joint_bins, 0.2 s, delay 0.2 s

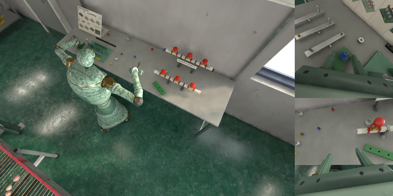R joints 102 98 -82 143 -126 80 16, 390 -350 1106, 60 10 -79, 17 -99 0, 72. L joints 60 79 -79 74 -141 39 52, 500 688 895, 53 43 -74, 63 -78 0, 50. Torso joints 343. Base. Camera -362 -928 2437, 35 24 -91, 51 -86 -2

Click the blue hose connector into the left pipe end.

128 128 128 128 128 128 128 166 128 127 128 126 130 127 126 41 128 128 128 128
